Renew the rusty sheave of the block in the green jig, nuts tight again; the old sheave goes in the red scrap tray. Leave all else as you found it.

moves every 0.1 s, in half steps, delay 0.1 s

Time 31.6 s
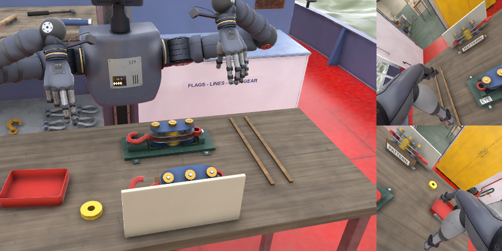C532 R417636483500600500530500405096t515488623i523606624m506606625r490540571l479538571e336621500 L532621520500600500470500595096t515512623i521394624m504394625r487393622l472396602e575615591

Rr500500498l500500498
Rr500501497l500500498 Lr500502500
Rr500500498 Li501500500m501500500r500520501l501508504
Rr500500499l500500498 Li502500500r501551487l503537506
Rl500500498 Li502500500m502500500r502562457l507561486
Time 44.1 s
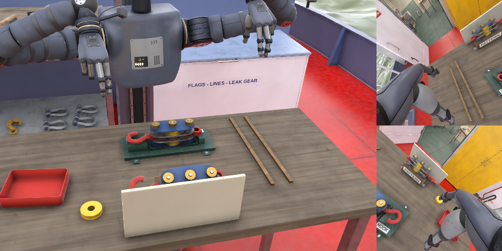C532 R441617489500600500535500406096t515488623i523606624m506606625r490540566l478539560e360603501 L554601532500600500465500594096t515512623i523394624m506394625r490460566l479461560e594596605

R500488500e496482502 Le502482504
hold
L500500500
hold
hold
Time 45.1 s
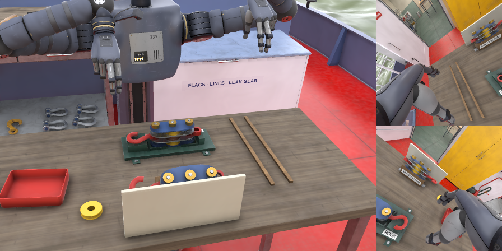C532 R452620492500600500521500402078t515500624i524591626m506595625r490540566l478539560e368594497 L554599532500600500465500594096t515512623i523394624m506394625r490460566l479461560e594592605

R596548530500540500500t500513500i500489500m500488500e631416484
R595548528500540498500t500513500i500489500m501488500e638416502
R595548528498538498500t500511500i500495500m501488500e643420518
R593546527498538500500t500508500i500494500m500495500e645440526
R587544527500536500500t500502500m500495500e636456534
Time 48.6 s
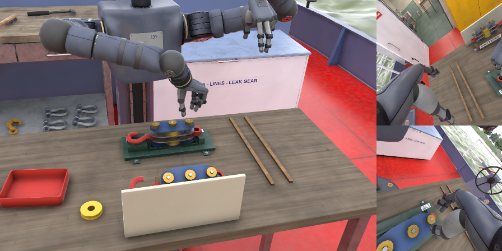C532 R505649508499600501572500570036t515522625i524572625m506572625r490540566l478539559e414585489 L554599532500600500465500594096t515512623i523394624m506394625r490460566l479461560e594592605

R504504502498544498500
hold
R500500500500502500500
hold
hold
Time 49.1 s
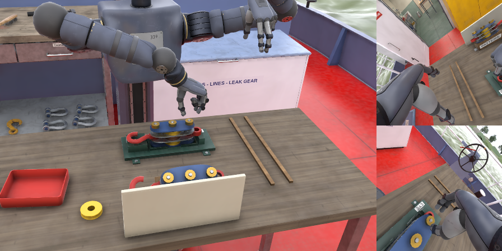C532 R506650508500600500588500548036t515522625i524572625m506572625r490540566l478539559e411576493 L554599532500600500465500594096t515512623i523394624m506394625r490460566l479461560e594592605

R496520500
R494538500
R496542498
R498534498
R498522500
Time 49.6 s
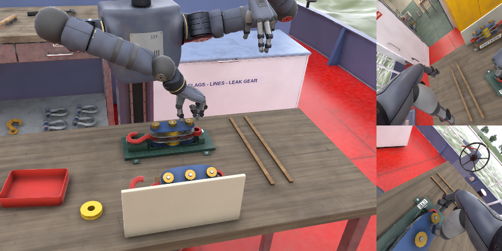C532 R505657508500600500588500548036t515522625i524572625m506572625r490540566l478539559e412578491 L554599532500600500465500594096t515512623i523394624m506394625r490460566l479461560e594592605

hold
hold
hold
Rt500505500i500496500m500496500
Rt500506500m500495500
Rt500506500i500495500m500495500
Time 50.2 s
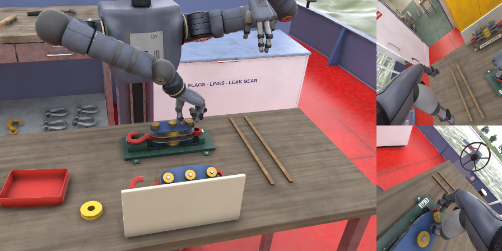C532 R505659508500600500588500548034t515523625i524571625m506572625r490540566l478539559e412580491 L554599532500600500465500594096t515512623i523394624m506394625r490460566l479461560e594592605

Rt500505500i500495500m500495500
Rt500505500i500495500m500495500
Rt500500499i500495500m500495500
Ri500495500m500500499
R500500500t501512497i499496499m500495498r500500499
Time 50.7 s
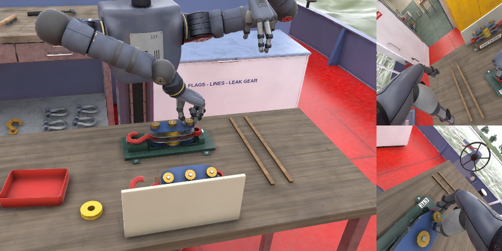C532 R505658508500600500588500548022t515528625i524564626m506565626r490540566l478539559e412580491 L554599532500600500465500594096t515512623i523394624m506394625r490460566l479461560e594592605

Rt502523493i499492497m499490496r500500497l501501498
Rt503524493l501501497
R500500500500494500500t503521493i499492497r500500497
R502500500500466500500r500500497l501500498
R502500500500436500500m500490496r500500497l501500498
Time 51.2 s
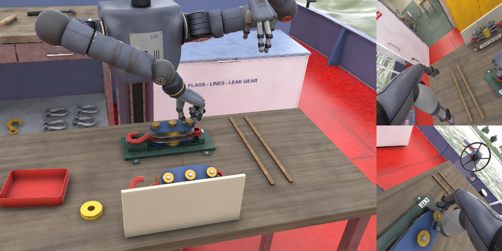C532 R504658508500600500587500550018t515531624i524563625m506564625r490540563l479540557e412580491 L554599532500600500465500594096t515512623i523394624m506394625r490460566l479461560e594592605

R502500500500412500500t501521493i498492497r500500497l500500498
R500500502500398500500t500523492i498489497m500489496r500500497l500500498
R500500504500394500500t500525491i498488496m500488495l500500498
R502500504500394500500t500527489i498487495m500487494r500501498l500501498
R502500504500392502500l500501498
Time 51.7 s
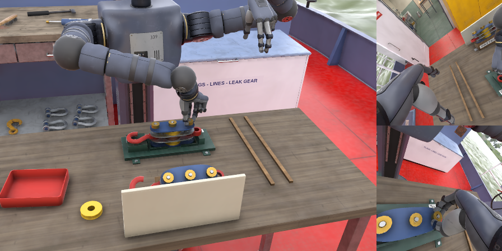C532 R505658508500600500527500596017t517531624i524562625m505563625r490540559l479540553e425596487 L554599532500600500465500594096t515512623i523394624m506394625r490460566l479461560e594592605

R500500504500392502500t500527489i497489496r500501498
R500500504500392502500e584522533
R500500504500394502500e570534530
R500500504500394500500t499527489m501488495r499502499l500501499
R500500504498394500500e548484531
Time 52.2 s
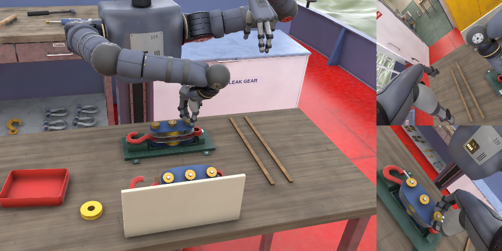C532 R505658508500600500435500576017t517531624i523562625m505563625r491541557l478541551e447603494 L555599532500600500465500594096t515512623i523394624m506394625r490460566l479461560e594592605

R498500504498392500500e538458530
R498500504498392502500
R498500502498392502500e511462517
R498500502500394500500e498476504
R496500502500394500500e484484493
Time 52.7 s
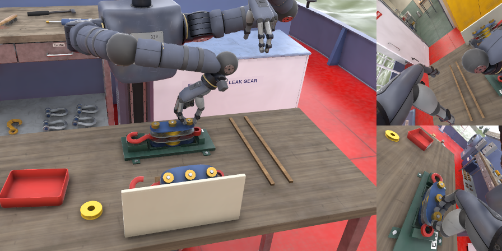C532 R505658508500600500401500489017t516531624i523562625m506563625r490542556l478542551e455596501 L555599532500600500465500594096t515512623i523394624m506394625r490460566l479461560e594592606

R496500502498392500500
R496500502498392500500t498527489r500501500e463496478
R496500500498394500500
R496500500500394500500
R496500500500392500500e431468476
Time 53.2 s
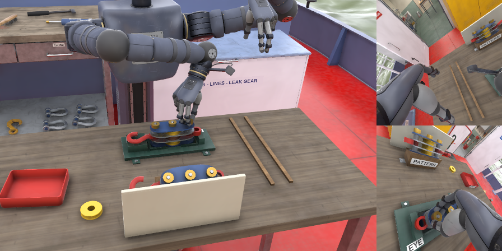C532 R505658508500600500453500412017t516531624i523562625m506563625r490543556l478542551e447593497 L555599532500600500465500594096t515512623i523394624m506394625r490460566l479461560e594592606

R496500500500392500500e418486469
R496500498500392498500
R496502498500394498500
R496502498500394498500
R498502498500392500500
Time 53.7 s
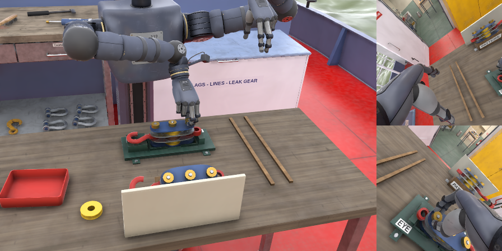C532 R505658508500600500547500412017t515531624i523562625m506564625r490543556l478542551e426590489 L554599532500600500465500594096t515512623i523394624m506394625r490460566l479461560e594592606

R498500498500398498500
R498500496500436498500
R498500496500476498500
hold
hold
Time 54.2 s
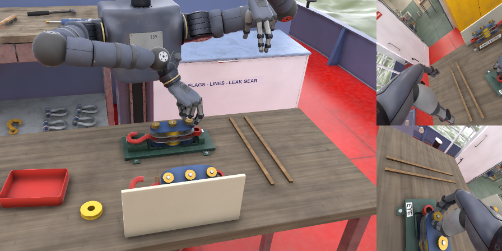C532 R505658508500600500592500461017t515531624i524563625m506564625r490543556l478542551e409593486 L554599532500600500465500594096t515512623i523394624m506394625r490460566l479461560e594592605

R500502498500502498500t499520493i499491497m500490496
R500502498502506500500t499507498i500497499m500496499
R500500498502512500500t500499500i500501500m500501500
R500502498500524500500t500498500i499502500m500502500
R498502498500548500500t500497500i499504500m500503500
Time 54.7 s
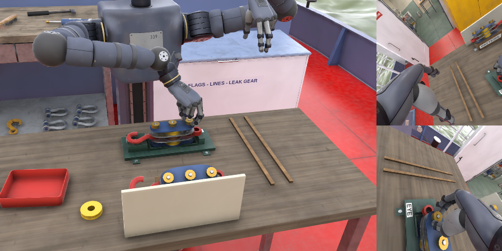C532 R505658508500600500590500457020t514530624i524563625m506565625r490543556l478542551e410593486 L554599532500600500465500594096t515512623i523394624m506394625r490460566l479461560e594592605

R498500500500574500500t500497500i499504500m500504500
R502500500500594500500t500496500i500505500r500498503l500499504
R504500502500606500500i500503500r500499503l500499503
R502500502500612500500i500501500r500498506l501498505
R500500502498612502500t501499500r500499504l500500503e602492536
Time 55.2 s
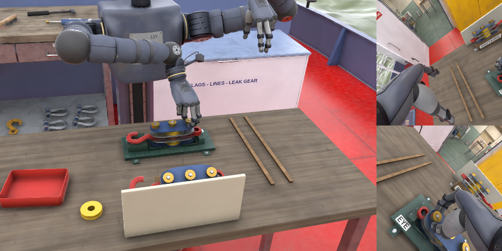C532 R505659508500600501541501409030t514525624i524570625m506569625r490542558l478541553e427591489 L554599532500600500465500594096t515512623i523394624m506394625r490460566l479461560e594592605

R500498500498612502500l500500503
R500498500500612502500r500500502l500500503
R500500502500612500500r500500502l500500502
R500502502500612500500r500500502l501500501e551526523
R500500500500612500500r500500502l501500501e539508522
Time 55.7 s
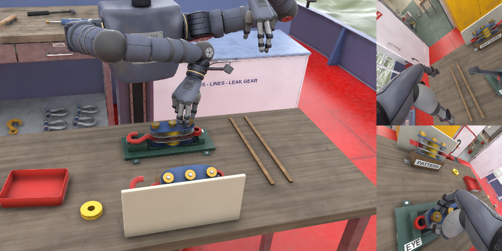C532 R505658508500600500443500418031t515524624i523570625m506569625r490541563l478540558e449594497 L554599532500600500465500594096t515512623i523394624m506394625r490460566l479461560e594592605

R500500500500612500500e529498520
R500498500500612500500l500499501e517502511
R498500500500610500500r500499501
R498502498500610500500e485536483
R498502498500612500500
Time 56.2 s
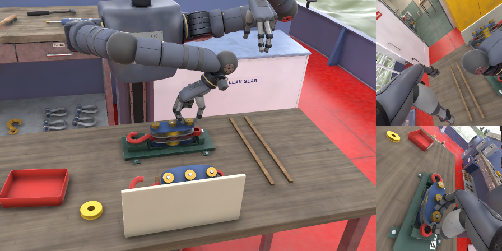C532 R505658508500600500400500507031t515524624i523570625m506569625r490541566l478539559e455597500 L554599532500600500465500594096t515512623i523394624m506394625r490460566l479461560e594592606

R498500500500612500500
R500498500500612500500
R500498500500612498500
R498500500500610498500
R496500500500610500500
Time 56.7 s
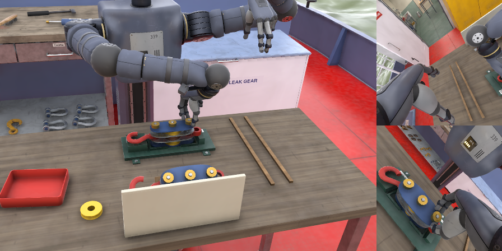C532 R505658508500600500455500590031t515524624i523570625m506569625r490540566l478539560e443603492 L554599532500600500465500594096t515512623i523394624m506394625r490460566l479461560e594592606

R498500500500612500500
R498500500498612498500
R498500500498612498500
R500498502500612498500e420430505
R500498502500604498500
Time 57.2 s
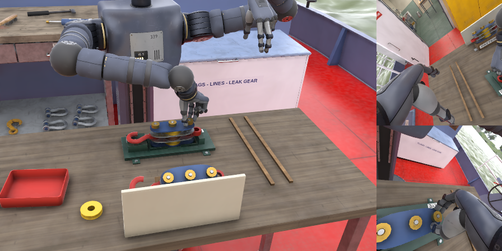C532 R505659508499600500554501584031t515524624i523570625m506569625r490540566l478539560e418598486 L554599532500600500465500594096t515512623i523394624m506394625r490460566l479461560e594592606

R498498502500564498500
R498498504498524498500
hold
hold
Rt500503500i500497500m500496500
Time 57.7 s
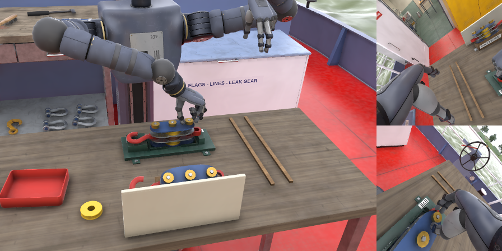C532 R505658508500600500588500548031t515524624i523570625m506569625r490540566l478539560e410584489 L554599532500600500465500594096t515512623i523394624m506394625r490460566l479461560e594592605

Rt500504500m500495500
Rt500504500i500496500m500495500
Rt500504500i500496500m501495499
Rm501500499
Rt500499500i500496500
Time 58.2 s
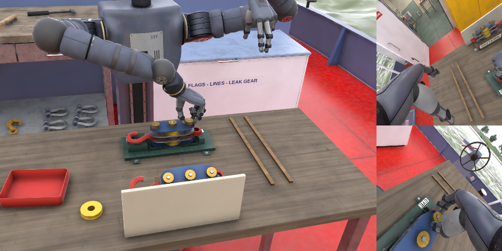C532 R505658508500600500588500548023t515528624i523565625m506565626r490540566l478539560e410585489 L554599532500600500465500594096t515512623i523394624m506394625r490460566l479461560e594592605

Ri500496500
Rt500504499i500499500m499497499
Rt500510498i499498499m499495499r500501498l501500498
Rt500509498r500500497
R500500498500494500500t500509498i499497499m500495499r500500497l501501497
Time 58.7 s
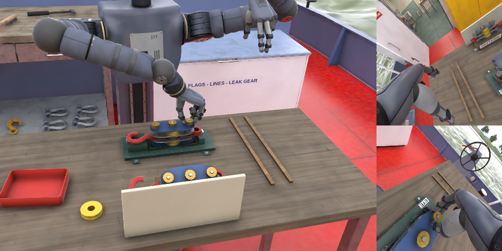C532 R505658508500600500588500548020t515529624i523563625m506565625r490540565l479539559e410585489 L554599532500600500465500594096t515512623i523394624m506394625r490460566l479461560e594592605

R500500498500466500500i500496499r500500497
R500502500500436500500m500494498r500500497l501500498
R502502498500412500500t500509498r500500497l500500498
R502500498500400500500t500511497i499496499m500494498r500500497l500500498
R502500500500394500500t499512497i499495499m500493498l500500498
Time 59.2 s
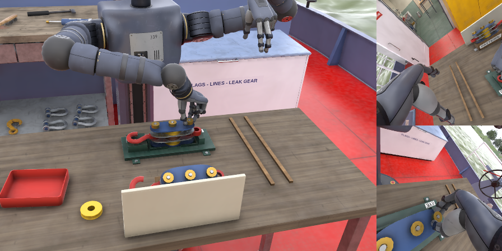C532 R505658508500600500553500585019t517530624i524563625m506564625r490540561l479540555e415595486 L554599532500600500465500594096t515512623i523394624m506394625r490460566l479461560e594592605

R502500502500394500500t498512496i499494498r500501497l500501498
R502500502500394502500l500501498
R502500502500394502500t498513496i499495498l500501498
R502500502500392502500e586516535
R500500502498392500500r499501499l500501499
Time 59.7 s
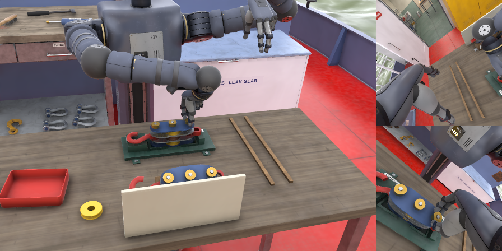C532 R505658508500600501460500592018t517530624i523562625m506563625r490541557l478541552e439603491 L554599532500600500465500594096t515512623i523394624m506394625r490460566l479461560e594592605

R500500502498394500500
R500500502498394502500e552472535
R502500504498394502500t497513496i500496499r500502499e540454534
R500500504498392500500
R500500504498392500500
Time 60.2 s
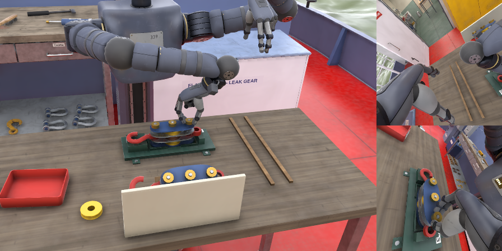C532 R505658508500600501402500518018t517530624i524562625m506563625r490543556l478542551e454599499 L555599532500600500465500594096t515512623i523394624m506394625r490460566l479461560e594592605

R498500502498392500500
R498500502498394500500e486480495
R498500502498394500500
R498500502500392500500e459496476
R498500502500392498500t496513496m500494497
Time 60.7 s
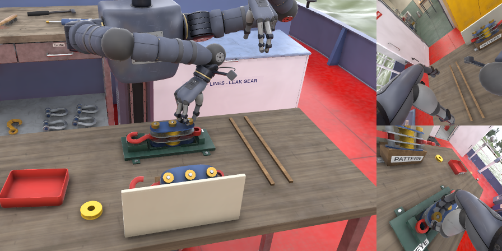C532 R505658508500600500430500429018t517530624i524562625m506563625r490543556l478542551e452593499 L555599532500600500465500594096t515512623i523394624m506394625r490460566l479461560e594592606

R498500502498394498500
R496500502498394498500e433466478
R496500500500392500500e418484469
R496500500500392500500
R496500500500392498500
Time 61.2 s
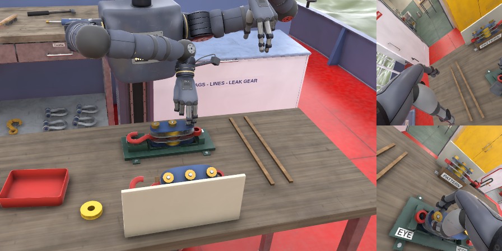C532 R505658508499600500520500402018t516530624i524562625m506564625r490543556l478542551e436589492 L555599532500600500465500594096t515512623i523394624m506394625r490460566l479461560e594592606

R496500500500392498500
R496500500500392498500
R496500498500400498500
R498500498500436498500
hold
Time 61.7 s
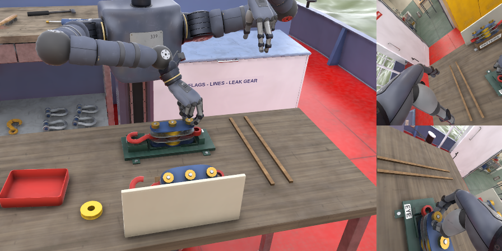C532 R505658508499600500590500456018t516530624i524562625m506564625r490543556l478542551e412592487 L554599532500600500465500594096t515512623i523394624m506394625r490460566l479461560e594592606

R498500498
hold
Rt498509498i499497499m500494498
Rt499503499i500499499m500498499
R498500498502504498500t500499500i500501500m500501500
R498500498500512498500t500498500i500502500m500502500
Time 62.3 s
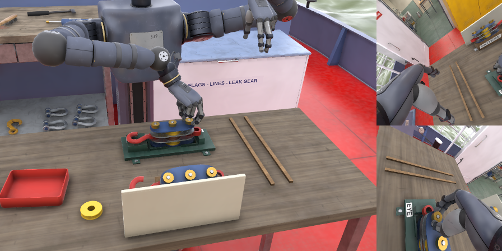C532 R505658508500600500592500460020t516529624i524563625m507565625r490543556l478542551e409593486 L554599532500600500465500594096t515512623i523394624m506394625r490460566l479461560e594592606

R498500500500524500500t500497500i500503500m500503500
R500500500500548500500t500497500i500503500m500503500
R500500502500574500500i500502500
R502500502500594500500
R502500502500606500500i500502500r500498504l501498502
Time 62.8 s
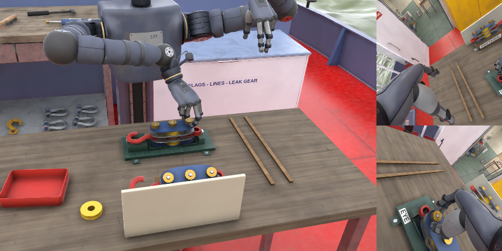C532 R504658508500600500566500425028t516526624i524567625m507569625r490543556l478542551e417592487 L554599532500600500465500594096t515512623i523394624m506394625r490460566l479461560e594592606

R502500500500612500500t499499500r500499503l500499503
R500500500500612502500m500501500r500498507l501498506e600494536
R500498502500612502500r500500504l500500504
R500498502498614502500r500500504l500500502
R500500502500614500500r500500502l500500502
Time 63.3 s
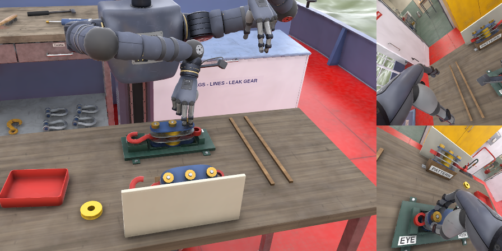C532 R505658508500600500471500404030t515525624i524569625m507570625r490541562l478540557e442591494 L554599532500600500465500594096t515512623i523394624m506394625r490460566l479461560e594592605

R500502500500612500500r500500502e551524523
R500500498500610502500e541506524
R500500500500610500500r500499501l501500501e529498520
R500500500500612500500r500499501e515502511
R498500500500612500500
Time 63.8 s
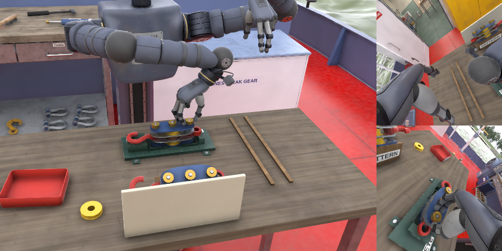C532 R505658508500600500403500477030t515525624i524569625m507570625r490541565l479540559e454595500 L554599532500600500465500594096t515512623i523394624m506394625r490460566l479461560e594592605

R498500500500610500500r500500501l500499501e487536483
R498500498500610500500
R498500498500612500500
R500500500500612498500
R500500500500612498500
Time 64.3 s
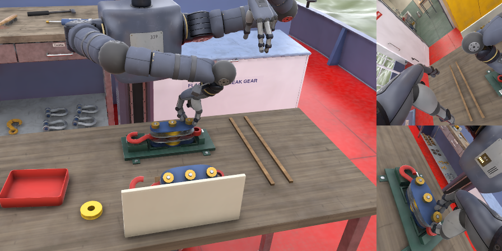C532 R505658508500600500430500571030t515525624i524569625m507570625r490541566l479539560e450601496 L554599532500600500465500594096t515512623i523394624m506394625r490460566l479461560e594592605

R498500500500612500500
R498500500500612500500
R498500500500612500500
R498498502500612498500
R498498502498610498500
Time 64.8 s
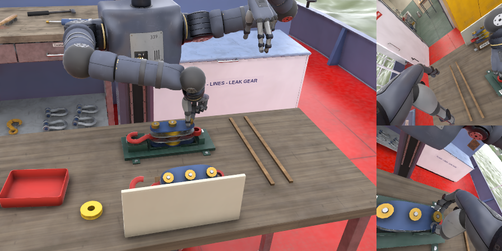C532 R505658508499600500526500597030t515525624i524569625m507570625r490541566l479539560e428601487 L554599532500600500465500594096t515512623i523394624m506394625r490460566l479461560e594592606

R498500502498610498500e418430505
R500500502500604498500
R498498502500566498500
R498498502500524498500
hold
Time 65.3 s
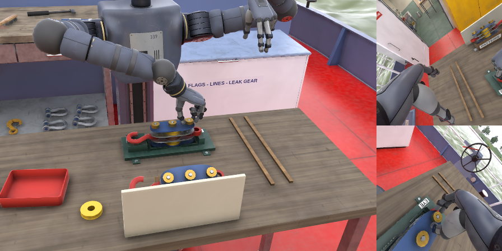C532 R505658508500600501588500548030t515525624i524569625m507570625r490541566l479539560e410585489 L554599532500600500465500594096t515512623i523394624m506394625r490460566l479461560e594592605

hold
hold
hold
R500500504
hold
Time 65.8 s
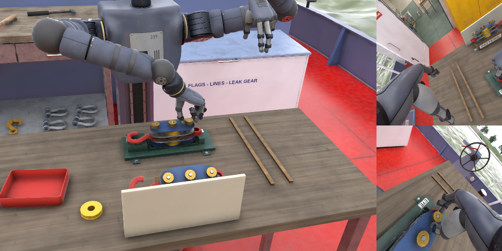C532 R505658508500600501588500548030t515525624i524569625m507570625r490541566l479539560e410585489 L554599532500600500465500594096t515512623i523394624m506394625r490460566l479461560e594592605

hold
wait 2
Rt500504500i499497500m500495500
hold
Ri500497500m500495500
Rt500499500i500497500m500495500
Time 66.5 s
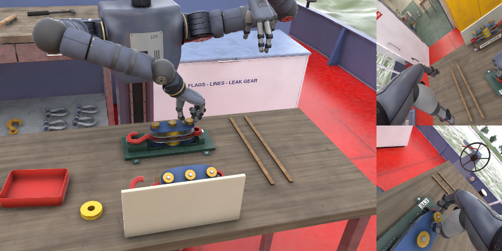C532 R505658508500600501588500548024t515527624i524566625m507566625r490541566l479539560e410585489 L554599532500600500465500594096t515512623i523394624m506394625r490460566l479461560e594592605

Ri500497500m500495500
Ri500497501m499500500
Ri500497500
Ri500496500m500501499
Ri500495500
Rt500503500i500499500m500498500
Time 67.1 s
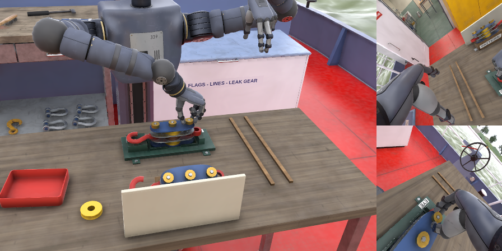C532 R505658508500600501588500548023t515526624i524562625m506565625r490541566l479539560e410585489 L554599532500600500465500594096t515512623i523394624m506394625r490460566l479461560e594592605

Rt501507499i499497499m500496499r500500498l500501498
Rt501506499r500500497l501500497
R498500500498482500500t500506498i499496498m500496498l501501497
R500500500498450500500t500507498r500500497l501501497
R500500498500422500500t500508498i499495498m500495498r500500497
